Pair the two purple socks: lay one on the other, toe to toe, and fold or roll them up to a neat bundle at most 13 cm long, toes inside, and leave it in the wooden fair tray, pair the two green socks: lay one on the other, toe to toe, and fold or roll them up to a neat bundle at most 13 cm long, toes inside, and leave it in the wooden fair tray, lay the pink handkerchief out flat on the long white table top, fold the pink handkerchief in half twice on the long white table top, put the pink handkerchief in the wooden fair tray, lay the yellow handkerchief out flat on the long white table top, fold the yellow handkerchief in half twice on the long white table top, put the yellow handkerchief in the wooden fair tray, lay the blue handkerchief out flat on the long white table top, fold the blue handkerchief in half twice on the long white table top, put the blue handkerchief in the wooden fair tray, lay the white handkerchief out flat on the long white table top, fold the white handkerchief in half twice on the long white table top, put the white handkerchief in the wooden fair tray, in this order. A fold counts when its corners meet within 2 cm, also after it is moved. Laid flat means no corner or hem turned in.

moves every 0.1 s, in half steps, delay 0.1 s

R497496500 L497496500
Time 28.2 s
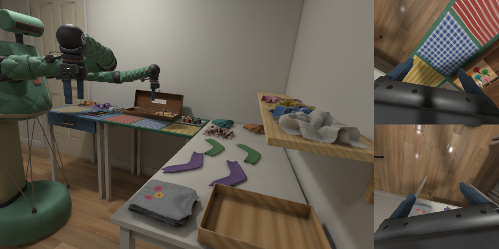C515 R399533438500600500483500598110e377491560 L439554638500600500483500598110e342520718

R497492500 L497492500
R497484500e502498501 L497484500e507494488
R496470502e502484501 L497470500e507480488
R496456502e502472501 L497456500e507466488
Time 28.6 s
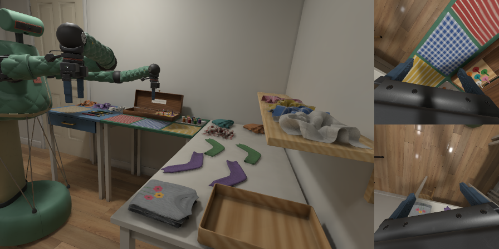C515 R399530438500600500483500598110e377488560 L439551638500600500483500598110e342517718

R496446502e502466501 L496448502e507462488
R497444500e501462498 L496444502e508458486
R497448500e503466500 L497450500e508462486
R497454500e503468500 L497454500e508464486
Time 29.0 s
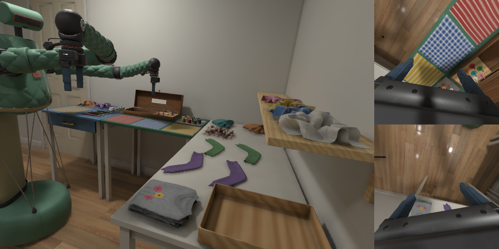C515 R399519438500600500483500598110e377478560 L438540639500600500483500598110e342508718

R499452502e502466501 L500454500e508460486
R499456502e502468501 L499454502e507462488
R497456500e502470501 L497456500e507464488
R496456499e503470500 L496456502e507468488
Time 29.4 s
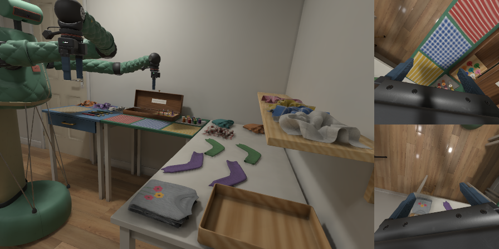C515 R399510438500600500483500598110e377469560 L439532638500600500483500598110e342498718

R497452500e502468501 L497454500e508464486
R497456500e502470501 L497456500e508464486
R496458502e502474501 L497458500e508468486
R496462502e502476501 L497462500e508472486
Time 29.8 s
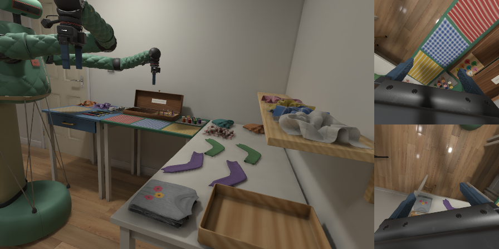C515 R399503438500600500483500598110e377463560 L439524638500600500483500598110e342492718

R499462502e502476501 L497464500e508472486
R497466500e502478501 L497466500e507472485
R497474500e503482503 L496474502e507478488
hold
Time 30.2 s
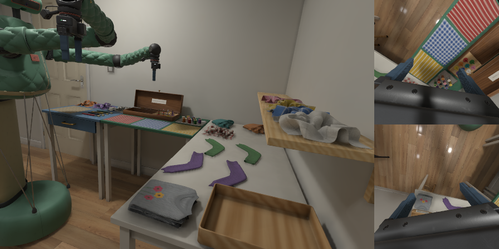C515 R399495438500600500483500598110e377454560 L439516638500600500483500598110e342483718

R497494500
hold
hold
L497494500
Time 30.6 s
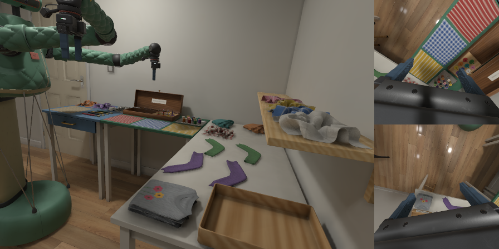C515 R399495438500600500483500598110e377453560 L439517639500600500483500598110e342483718

R495496503499500502500
R494498513491500511500 L492496504500492500500
R495502522481500523500 L489500507500486500500
R496504530478500531500 L490502510500482500500
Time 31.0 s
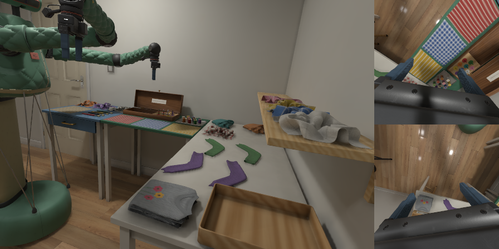C515 R399496439494600496483503598110e377455562 L438516639500600500479500598110e342483718

R496506530478502531500 L490502512500482500500
R496504527478502531500 L490500510500482500500
R496504525478500531500 L488500508498482499500
R496502525478500531500 L486500504498482499500
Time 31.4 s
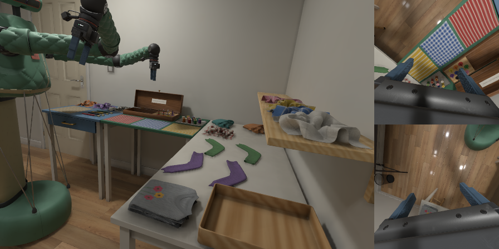C515 R398497445472594480482515597110e376469572 L437518641500600500467500594110e340484720

R494502526478502531500 L488500506500482500500
R496502527478502531500 L488500506500482500500
R496504525478500531500 L489502507500482500500
R496504525478500531500e486568517 L489502507500482500500
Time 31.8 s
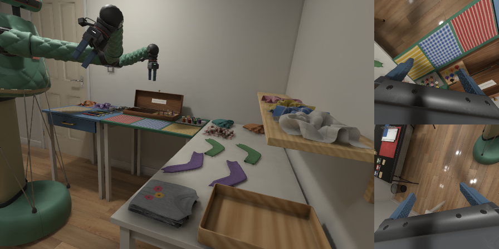C515 R398498451452581466478526594110e373483579 L434518642500600500454500589110e339485722

R498502524478502531500e485564516 L489500504500482500500
R498500524478502531500 L489500504500482500500
R496502525478500531500 L489502504500484500500
R498502524479500532500 L489500504500482500500
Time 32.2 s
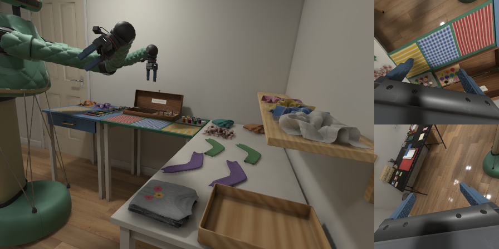C515 R398499457434559453470536588110e368500585 L432520644500600500442500581110e337486725

R498500524479502532500 L489500504500482500500
R498500524478502531500 L489500504500482500500
R500502523478500531500 L490502502500482500500
R500500523478502531500e483560496 L490500502500482500500
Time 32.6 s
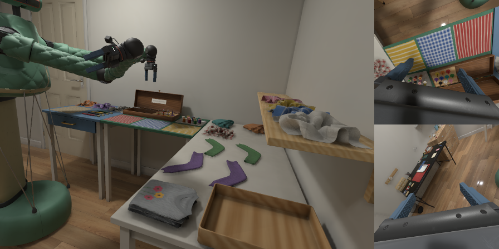C515 R398500462424538447463542583110e365510586 L431520645500600500433500574110e336487726

R500500523478502531500e483556496 L487500503500482500500
R500500523478502531500e479562494 L487500503500484500500
R500500523479500529500e477580481 L489502501500484500500
R501500524478500531500e471592472 L490502500500482500500
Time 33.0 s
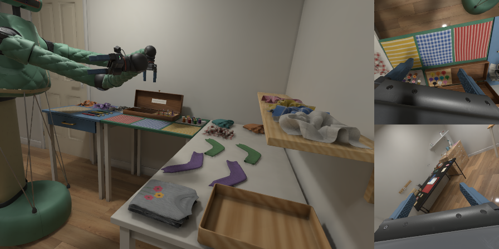C515 R398500468418511444454545576110e360522588 L429521646500600500424500565110e335488728

R502502522478502531500e470586471 L490502500502482501500
R502500522478502531500e471582466 L492502501502482501500
R504500524478502531500e466590460 L490502502500482500500
R503502525478502531500e462596451 L490502502501482498500
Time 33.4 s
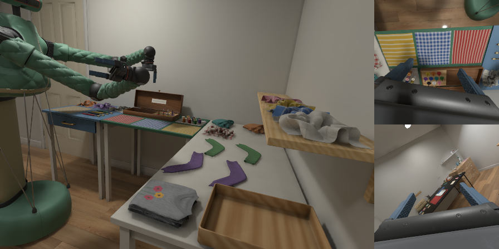C515 R400500474419481445443546568110e351545582 L427523647500600500415500553110e333489729

R503500525478502531500e459594446 L489500501501482498500
R504502524479502532500e458586443 L490500500500482500500
R507502523476502532500e455582441 L490500500500482500500
R506502525476502532500e459568452 L490502500500484500500
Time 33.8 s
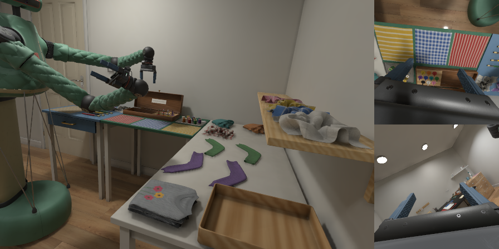C515 R401501480426454451433542562110e340564573 L425523648500600500409500541110e332490730

R506502525476502530500 L490502500500484500500
R504504527471504520500 L492502501500482500500
R503506528466508511500 L490502500498482499500
R503508525462510505500 L490502500497482500500
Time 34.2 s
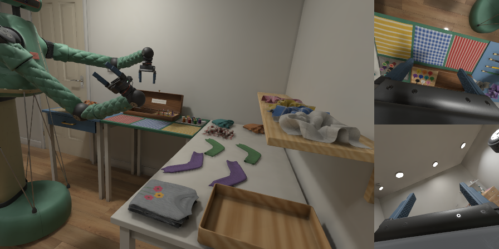C515 R402502486433435465429543555110e333574565 L424524648500600500404500529110e331491732

R503506525462510503500 L491502498497482500500
R501508524462510503500e499518440 L491502498498482499500
R500508526463510504500 L490502500498482499500
R500510526462510505500 L490500500499482502500
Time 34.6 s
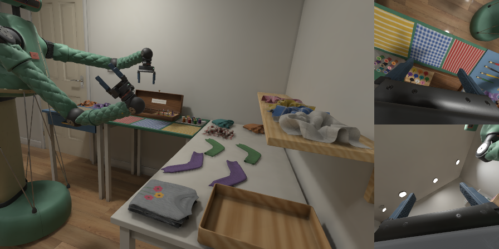C515 R403504491433427485431554547110e332578556 L423525648501600498402501518110e330492733

R501510527461510504500 L490500500499480502500
R503512525461510504500 L491500498498482499500
R503510525462510503500e501508442 L491502498498482499500
R501512527462510503500e501506444 L491502498497482500500
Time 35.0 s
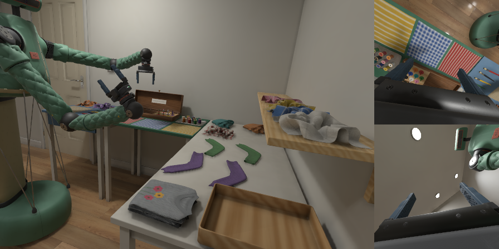C515 R404507498436425514432565534110e329583541 L421526648501600497400501503110e328494734

R501514527461512504500e500506443 L491502498497482500500
R503514525462512505500e494510431 L490502500498482499500
R503512525463510504500e485512401 L490502500498482499500
R501514524462510503500e476512373 L490502500497482500500
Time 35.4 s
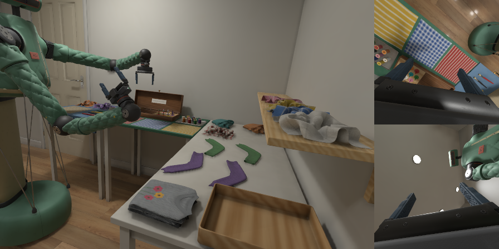C515 R405510503439429536432570522110e327586532 L420527648502600496400501491110e328495735

R502516522461510504500e476506365 L491502498497482500500
R504518524461510504500e475498362 L491504498500482500500
R503516525462510505500e477486363 L490502500500482500500
R503514528461512504500e478474362 L490502500497482500500
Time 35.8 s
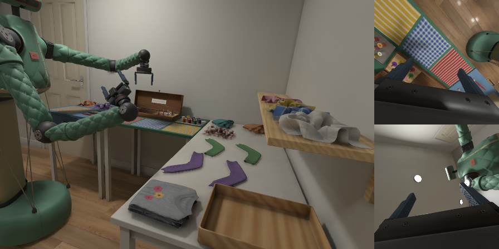C515 R406515509445442560430572505110e319588498 L418528648502600495403501476110e326497736

R503516528461512504500e481464364 L490502502497482500500
R503516528462510503500e487460382 L490504502498482499500
R503518528461510504500 L492504501498482499500
R503518531461510504500 L490504500497482500500
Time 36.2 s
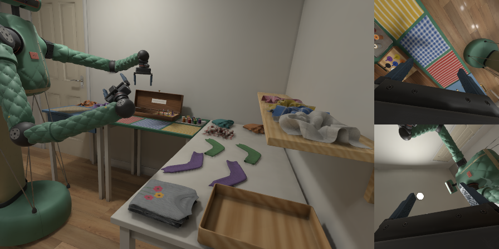C515 R407519514451460578428569490110e314581473 L416530648503600494407501464110e325498738

R503516531461512504500 L489504501497482500500
R503516531462510503500 L490504502498482499500
R502516530463510501500 L490504502498482499500
R500516531466506491500 L489504501497480497500
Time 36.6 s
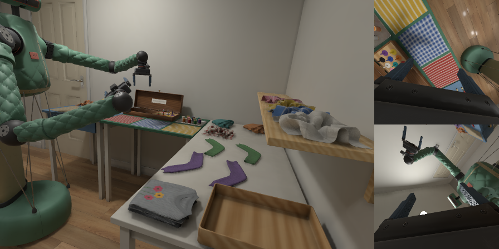C515 R408523520457479588426563479110e313578465 L415531648504600493412501453110e324499738

R500518531471500479500e528448453 L489506501498478496500
R499516533473496470500e531428435 L490506502498476496500
R499518530473496470500e531434445 L492506501497476495500
R499518530473496470500 L490506500497476495500
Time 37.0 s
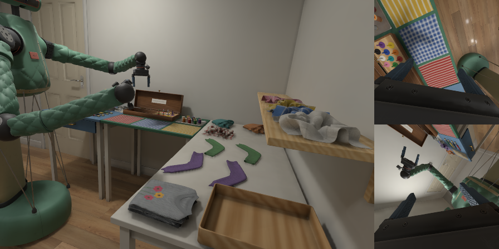C515 R409527526456505590436568465110e315568454 L414533648508599493421502439110e322501740

R499518533474496471500e532458482 L489506501497476495500
R500516536474496471500e531448474 L490506502497476495500
R499516533473496470500 L490508500498478496500
R499518533473496470500 L490508500498476496500
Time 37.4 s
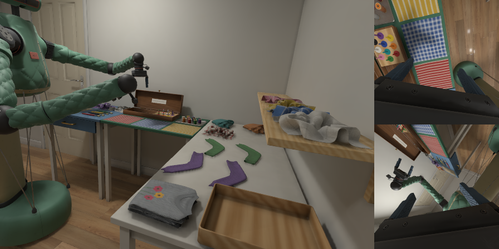C515 R409532533457534584454572447110e321555445 L412535647513599492434503425110e319504742

R500516536474496469500 L490508500499476494500
R500516538473496470500 L489508501498476493500
R501516537474496471500 L489508501497478495500
R501516537474496471500 L489508501497476495500
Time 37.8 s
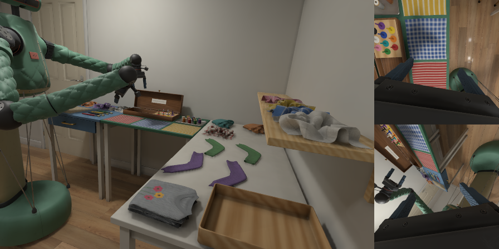C515 R410536540463555575469569434110e324552445 L410537647518598494447504416110e317505743

R500514536476496473500 L488508498498478496500
R500506523484498482500 L493504499500486497500
R498500509
hold
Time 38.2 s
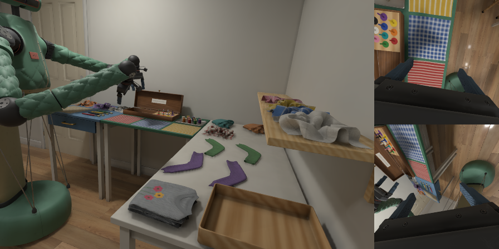C515 R410539546471570565481563424110e328549446 L409539647521598495458505409110e316507744

hold
hold
R497496503 L496496502
R496494505 L493494505
R495494503
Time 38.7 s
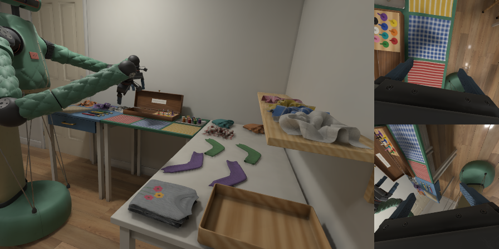C515 R411539546471570566481563425110e328549446 L409539647521598495458505409110e316507744

R495494503
hold
hold
R499504517489498488500 L494502501497490497500
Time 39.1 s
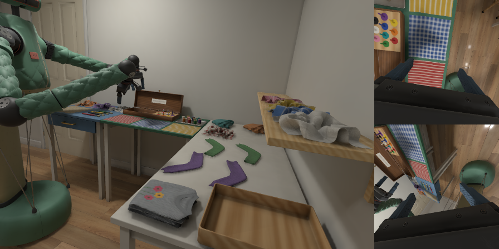C515 R410539546471570566481563425110e328549446 L409538647521598495458505410110e316507744

R499510533479496475500 L490508500497480495500
R500512541474496471500 L487510503497476495500
R502512542474496471500 L487510503498476496500
R503512541474496471500e533494532 L487510500498478496500
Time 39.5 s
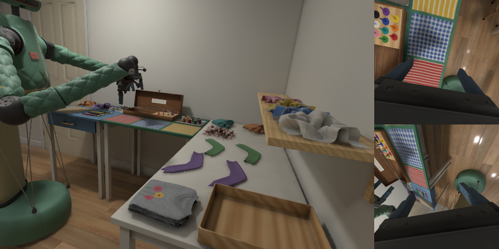C515 R411541552482582554492553416110e333546448 L407540647524597496470504405110e314510745

R502512542474496469500e532496534 L488512498499476494500
R502512542474496469500 L488512498498476493500
R502510542474496471500 L487512500497476495500
R502508545474496471500 L487510500498478496500
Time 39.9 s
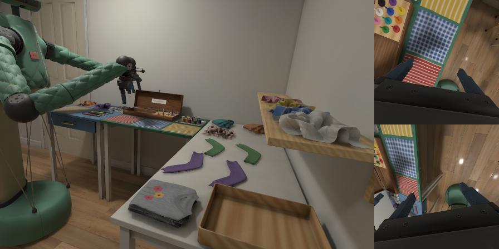C515 R412545561500593537505537407110e338544453 L405543647529596500487503401110e312513745

R501508547473496470500 L487510500498476496500
R502508545474496471500 L488512498497476495500
R502508545474494471500 L487514500497476495500
R502508545474494471500 L487512500498478496500
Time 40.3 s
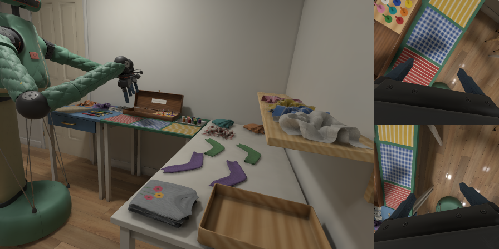C515 R413547570519596519513516402110e345542460 L403546647531595503505501400110e311516745

R502504542476496473500 L488510498499478494500
R500500528484498482500 L491506498
R498498512
L497496500500500500500
